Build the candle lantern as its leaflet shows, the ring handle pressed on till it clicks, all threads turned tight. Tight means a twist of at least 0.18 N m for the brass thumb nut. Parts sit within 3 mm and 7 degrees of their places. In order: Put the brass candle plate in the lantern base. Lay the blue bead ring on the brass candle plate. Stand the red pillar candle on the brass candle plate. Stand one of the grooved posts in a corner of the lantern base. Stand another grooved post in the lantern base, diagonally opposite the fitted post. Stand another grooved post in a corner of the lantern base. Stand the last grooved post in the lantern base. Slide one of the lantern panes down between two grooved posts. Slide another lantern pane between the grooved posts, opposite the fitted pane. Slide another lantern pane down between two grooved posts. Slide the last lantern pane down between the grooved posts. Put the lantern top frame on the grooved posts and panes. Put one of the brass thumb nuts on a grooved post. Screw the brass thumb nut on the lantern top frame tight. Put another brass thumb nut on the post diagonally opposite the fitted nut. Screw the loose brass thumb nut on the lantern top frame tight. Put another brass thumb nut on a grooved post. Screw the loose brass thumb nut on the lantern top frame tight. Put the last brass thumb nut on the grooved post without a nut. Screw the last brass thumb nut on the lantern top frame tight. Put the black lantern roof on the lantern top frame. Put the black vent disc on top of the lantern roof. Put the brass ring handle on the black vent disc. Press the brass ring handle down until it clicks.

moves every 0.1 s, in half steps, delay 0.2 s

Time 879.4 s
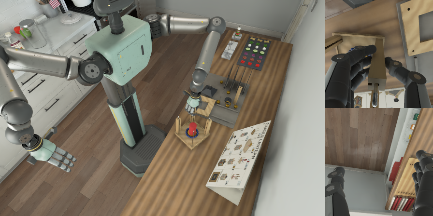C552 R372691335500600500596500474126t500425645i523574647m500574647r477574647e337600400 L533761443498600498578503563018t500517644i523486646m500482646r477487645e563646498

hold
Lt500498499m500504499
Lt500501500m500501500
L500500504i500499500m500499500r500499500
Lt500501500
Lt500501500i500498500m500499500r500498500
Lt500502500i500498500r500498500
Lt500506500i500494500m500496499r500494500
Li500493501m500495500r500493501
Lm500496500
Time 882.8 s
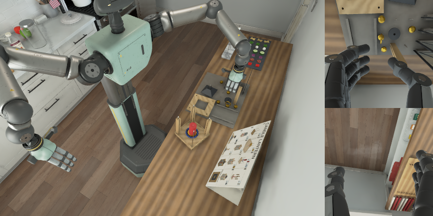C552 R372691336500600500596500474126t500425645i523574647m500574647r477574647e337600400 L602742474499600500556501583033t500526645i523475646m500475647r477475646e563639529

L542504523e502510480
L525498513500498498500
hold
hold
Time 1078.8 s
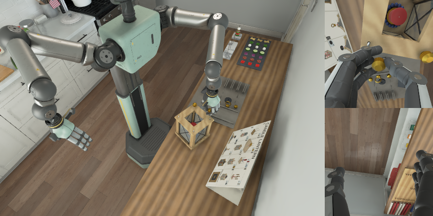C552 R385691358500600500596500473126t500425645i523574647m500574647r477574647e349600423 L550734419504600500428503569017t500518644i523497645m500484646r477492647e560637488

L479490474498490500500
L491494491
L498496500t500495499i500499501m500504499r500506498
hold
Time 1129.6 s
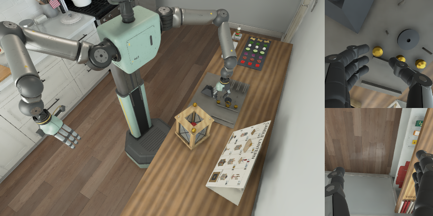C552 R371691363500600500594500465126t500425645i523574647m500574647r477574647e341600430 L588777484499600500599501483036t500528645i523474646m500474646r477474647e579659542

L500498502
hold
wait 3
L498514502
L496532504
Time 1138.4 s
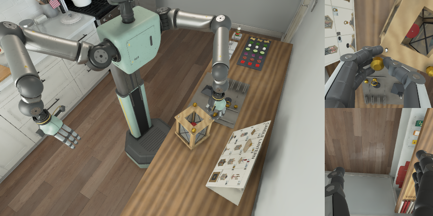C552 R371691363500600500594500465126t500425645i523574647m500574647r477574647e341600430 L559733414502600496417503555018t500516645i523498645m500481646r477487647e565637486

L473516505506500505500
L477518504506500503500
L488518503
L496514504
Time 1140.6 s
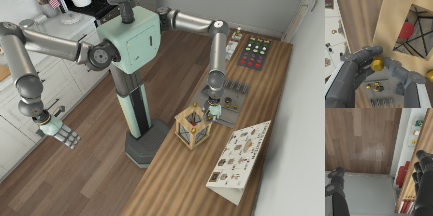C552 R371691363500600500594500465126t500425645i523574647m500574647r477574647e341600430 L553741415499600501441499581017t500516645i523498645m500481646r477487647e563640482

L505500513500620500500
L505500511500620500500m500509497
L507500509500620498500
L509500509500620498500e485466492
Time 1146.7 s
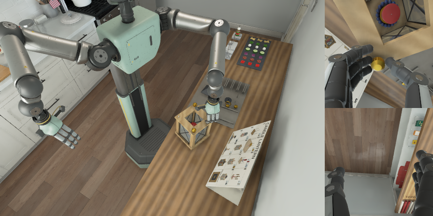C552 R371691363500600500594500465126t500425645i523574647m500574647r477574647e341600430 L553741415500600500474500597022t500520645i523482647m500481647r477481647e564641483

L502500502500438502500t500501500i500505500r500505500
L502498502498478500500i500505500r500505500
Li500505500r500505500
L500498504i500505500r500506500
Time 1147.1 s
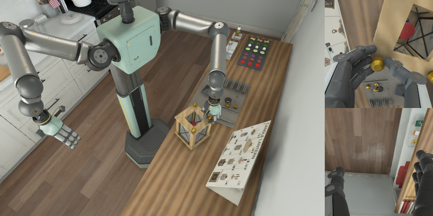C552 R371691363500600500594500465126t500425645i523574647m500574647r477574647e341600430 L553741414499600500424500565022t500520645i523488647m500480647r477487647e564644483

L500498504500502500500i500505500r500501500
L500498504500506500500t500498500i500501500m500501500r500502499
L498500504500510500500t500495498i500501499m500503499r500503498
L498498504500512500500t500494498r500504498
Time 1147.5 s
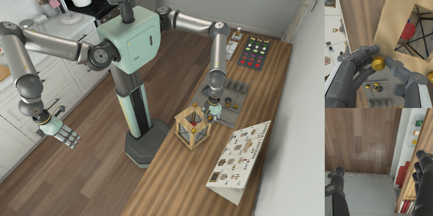C552 R371691363500600500594500465126t500425645i523574647m500574647r477574647e341600430 L553741414500600500425500566023t500520645i523493647m500480647r477489647e564644483

L497498506500522500500m500504499
L497498508500560500500r500504499
L497498510500598500500t500495498i500501499m500505498r500505498
L499498510500614500500t500494498i500502499m500505498e492468495
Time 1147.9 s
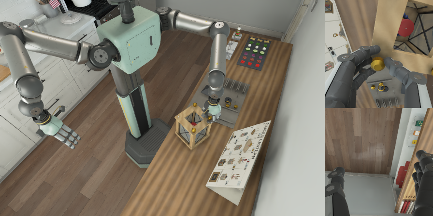C552 R371691363500600500594500465126t500425645i523574647m500574647r477574647e341600430 L553741415500600500436500577020t500518644i523493646m500480647r477490647e564644483

L501496510500616500500t500493498i500502499m500506498e492466495
L501496510500618500500t500492497i500502499e492466497
L503498510500618500500m500506498r500504498e490470495
L505496509500620498500t500492497i500502499m500507498r500505498e488468495
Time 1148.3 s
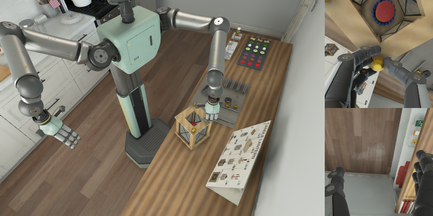C552 R371691363500600500594500465126t500425645i523574647m500574647r477574647e341600430 L553741416500600500514500599018t500517644i523495645m500481646r477491646e563638483

L505496507500618498500e487468493
L507496507500618500500i500501500
L508496505500618500500
L508496503500618500500e477468486
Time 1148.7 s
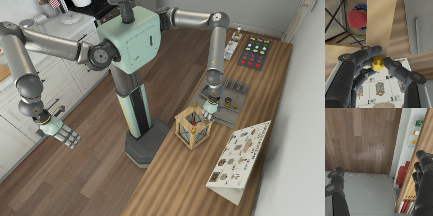C552 R371691363500600500594500465126t500425645i523574647m500574647r477574647e341600430 L554741417500600500590500543018t500516644i523497644m500481646r477491646e561630482

L508496501500618498500e474466483
L506496501500614498500e483482488
L506496499500614500500e491496491
L506498499500614500500e498504496
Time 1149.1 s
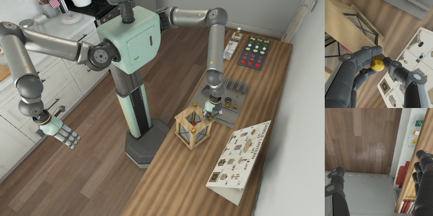C552 R371691363500600500594500465126t500425645i523574647m500574647r477574647e341600430 L555741417500600500595500469018t500516644i523497644m500481646r477491646e557625480

L504496498498612500500e500508496
L502496496498610500500e502510498
L502498496500612498500e500512496
L500496496500612498500e500512496
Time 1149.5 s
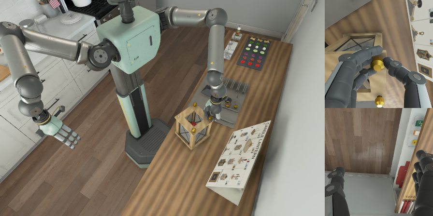C552 R371691363500600500594500465126t500425645i523574647m500574647r477574647e341600430 L556742416499600500541500409017t500516644i523497644m500481646r477491646e557625479

L498496496500612498500e500512496
L498498498500616500500e500508498
L496498498500616500500e500508498
L496498500498618500500e500510496
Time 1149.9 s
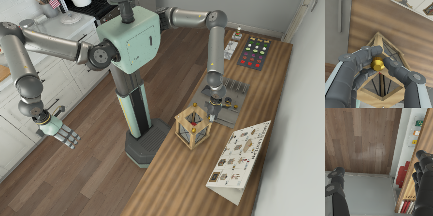C552 R371691363500600500594500465126t500425645i523574647m500574647r477574647e341600430 L556742414500600500450500413017t500516644i523497644m500481646r477491646e557628478

L496496500498618500500e500506498
L494496501500618500500e494496495
L494498501500618498500r500504499
L496498504500586498500t500497499m500503499r500502499
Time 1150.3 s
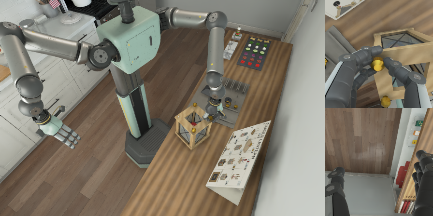C552 R371691363500600500594500465126t500425645i523574647m500574647r477574647e341600430 L555742414499600500404499472017t500517644i523497644m500482646r477491646e557629479

L498496502498544500500t500501500m500499500r500499500
L500496504500514502500i500499500
Lm500499500r500499500
L500498502500500500500t500501500i500498500m500499500r500499500
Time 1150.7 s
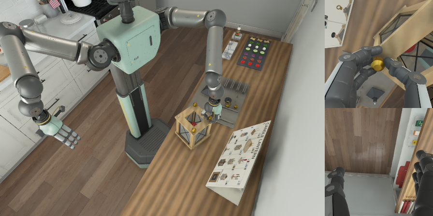C552 R371691363500600500594500465126t500425645i523574647m500574647r477574647e341600430 L554742414500600500403500523019t500518644i523497644m500481646r477491646e555625477

Lt500502500i500497500m500498500r500498500
Lt500505500i500493501m500495500r500493500
Lt500506500i500488502m500496500r500487500
Li500486502m500498500r500487500
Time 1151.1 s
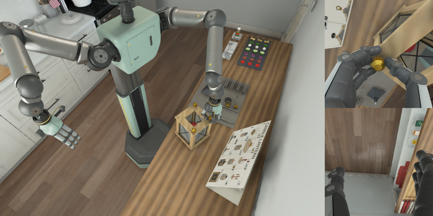C552 R371691363500600500594500465126t500425645i523574647m500574647r477574647e341600430 L554741414500600500403500523023t500520645i523495644m500479647r477489646e555625477

Lt500501500m500501500r500493500
L500500504500496500500t500499500m500502500r500499500
L502500504500482500500i500497500m500503500
L504498504498442500500
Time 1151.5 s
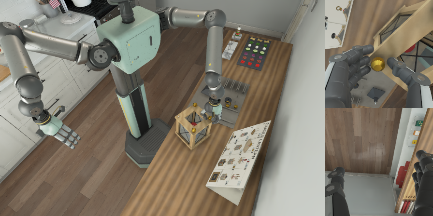C552 R371691363500600500594500465126t500425645i523574647m500574647r477574647e341600430 L554741414500600500403500523030t500524645i523481646m500477647r477477646e555625477

L506498503498402500500
L508498505500382502500
L508498505500380502500
L507498507500380500500
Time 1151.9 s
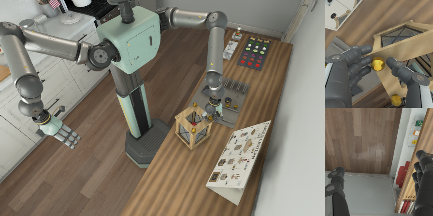C552 R371691363500600500594500465126t500425645i523574647m500574647r477574647e341600430 L555741414500600500408500462026t500523645i523479646m500479646r477479646e559630479

L505500509500380500500
L505498511500380500500
L503498512500382500500
L501500512500382500500
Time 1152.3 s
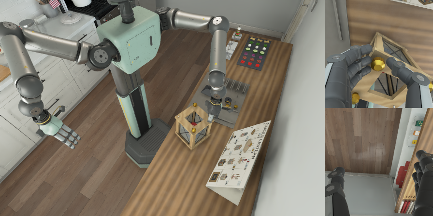C552 R371691363500600500594500465126t500425645i523574647m500574647r477574647e341600430 L556741415500600500462500408026t500523645i523479646m500479646r477479646e562636481

L499500512500380500500e509524509
L499498510500384500500
L497498510500386500500e506516505
L495498508498388502500e504506504
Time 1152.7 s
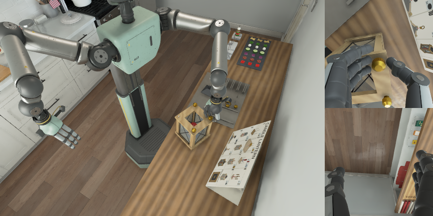C552 R371691363500600500594500465126t500425645i523574647m500574647r477574647e341600430 L556741416500600500547500412026t500523645i523479646m500479646r477479646e565642484

L493500507498386500500e502500502
L493498507500386500500e498502498
L491496505500386502500e496498496
L492498503500386502500e496496496
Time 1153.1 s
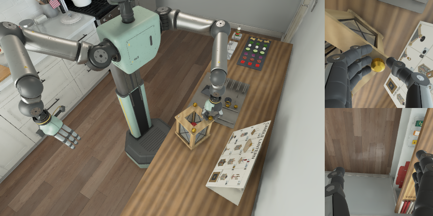C552 R371691363500600500594500465126t500425645i523574647m500574647r477574647e341600430 L555742417500600500597500476026t500523645i523479646m500479646r477479646e566644486

L492500501500386500500e497498494
L492500501500384500500e495496491
L494498499500384500500e497496494
L496500500500386502500e493496491
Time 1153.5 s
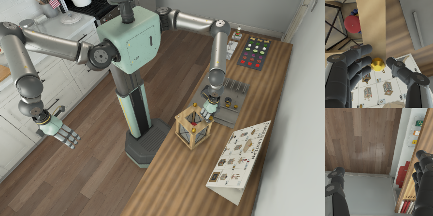C552 R371691363500600500594500465126t500425645i523574647m500574647r477574647e341600430 L553741417500600500575500566026t500523645i523479646m500479646r477479646e565643485

L496498498500384502500e493494491
L496496496500380500500t500497500i500503500m500504500r500503500e495498491
L499496494500378500500t500496500i500505500m500505500r500504500e491494489
L501500494498380500500t500496500m500500499r500504500
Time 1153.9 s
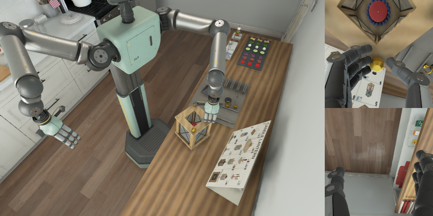C552 R371691363500600500594500465126t500425645i523574647m500574647r477574647e341600430 L553741416499600500510500600026t500523645i523479646m500479647r477479646e565642484

L504500496500380500500t500496500i500505500m500499500r500504500e497520494
L504498500500410500500t500496500i500505500r500504500
L502498502500458500500t500496500i500505500r500504500
Lt500501500i500505500r500504500
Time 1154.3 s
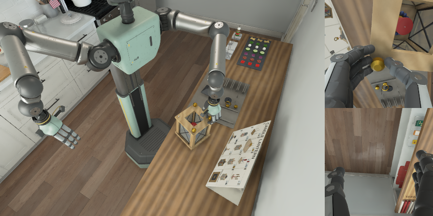C552 R371691363500600500594500465126t500425645i523574647m500574647r477574647e341601430 L553741414500600500431500572021t500519645i523485646m500480647r477483646e564644483

Li500505500r500504500
Li500505500r500505500
L500500504500502500500i500505500r500499500
L500500504500508500500i500505500r500499500
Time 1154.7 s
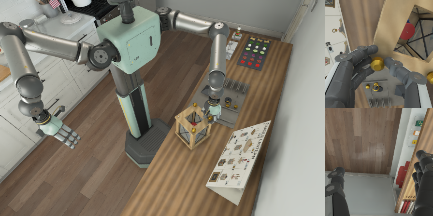C552 R371691363500600500594500465126t500425645i523574647m500574647r477574647e341600430 L553741414500600500424500565022t500519645i523490647m500479647r477487647e564645483

L497498506498512500500t500497499i500500499m500502499r500502499
L498498504498512500500t500494498i500501499m500504499r500505499
L499498506500538500500t500495499i500499499r500504499
L497498508500582500500
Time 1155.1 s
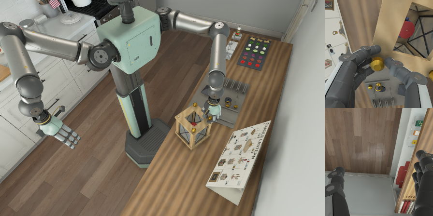C552 R371691363500600500594500465126t500425645i523574647m500574647r477574647e341600430 L553741414500600500429500570021t500518644i523494646m500479647r477487647e564645483

L497498510500608500500t500496499m500504499e494474495
L501498510500614500500t500495498i500501500r500503499e492466495
L503498510500616500500t500494498m500504499e492470495
L503496510500620500500m500505499e492470497
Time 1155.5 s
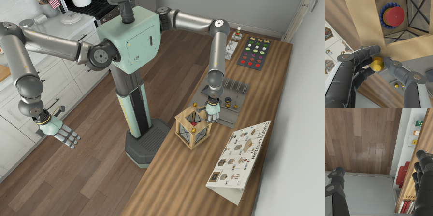C552 R371691363500600500594500465126t500425645i523574647m500574647r477574647e341600430 L553742416500600500491500600019t500517644i523494646m500480647r477489646e563639483

L505498509500618500500t500493497i500502499r500504498e490470495
L505498507500618498500t500492497i500502499m500506498e487466493
L505496507500618498500
L508496505500616500500t500491497i500502500m500507498r500505499
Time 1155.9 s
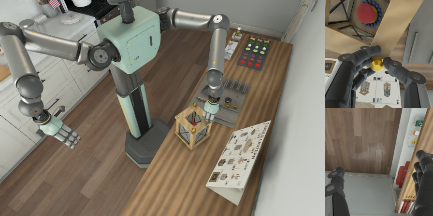C552 R371691363500600500594500465126t500425645i523574647m500574647r477574647e341600430 L554742417500600500572500570018t500516644i523496645m500480647r477489646e562632482

L508498503500618500500
L506496501500620500500e477468486
L506496501500618500500
L506498499500616498500e483486486
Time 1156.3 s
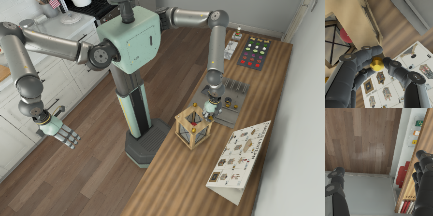C552 R371691363500600500594500465126t500425645i523574647m500574647r477574647e341600430 L555742417500600500600500502017t500516644i523497645m500481647r477489647e560628481

L504498498500612498500e495500493
L502498498500612500500e498506496
L502498496500614500500e500510496
L500498496500612500500e500512496
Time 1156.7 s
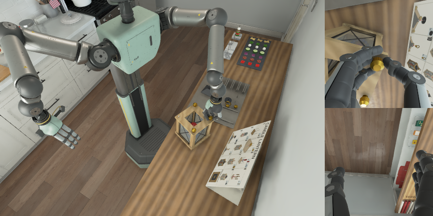C552 R371691363500600500594500465126t500425645i523574647m500574647r477574647e341600430 L556742416500600500567500425017t500516644i523497645m500481647r477489647e557625479

L500498498498612498500e500510496
L498498498498612498500e500510496
L496498498500612500500e502516496
L496498498500614500500e500512496
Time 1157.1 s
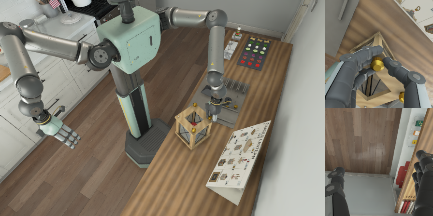C552 R371691363500600500594500465126t500425645i523574647m500574647r477574647e341600430 L556742415500600500489500401017t500516644i523497645m500481647r477489647e557626479

L494498499500616500500e500512496
L494498501498618498500e497504494
L494498501498618498500
L494498503500620500500
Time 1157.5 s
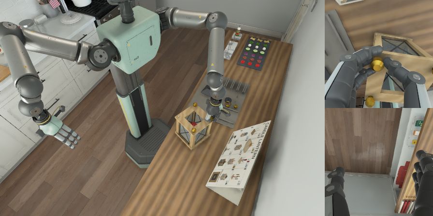C552 R371691363500600500594500465126t500425645i523574647m500574647r477574647e341600430 L555742414499600500418500442017t500516644i523497645m500481647r477490647e557629478

L494498503500606500500t500494498m500504499r500503499
L498498504500566500500t500499500m500501500r500501500
L500498502500524500500t500501500m500499500r500499500
L502498502498506500500i500499500
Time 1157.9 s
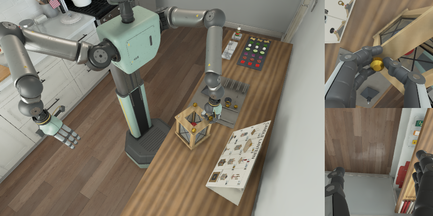C552 R371691363500600500594500465126t500425645i523574647m500574647r477574647e341600430 L554742414500600500402500521018t500516645i523497645m500480647r477489647e553624476

Lt500501500i500498500m500499500r500499500
L500498502m500498500r500498500
Lt500503499i500495500m500496500r500495500
Lt500506500i500490501m500495500r500489500
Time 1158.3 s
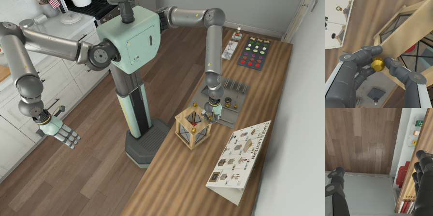C552 R371691363500600500594500465126t500425645i523574647m500574647r477574647e341600430 L554742414500600500403500523021t500518645i523496645m500480647r477489647e553623476

Lt500507500i500486502r500488500
L500498504t500504500i500487501m500499500r500493500
Lt500501500i500491501m500501500r500498500
L500498504500496500500t500499500m500502500r500501500
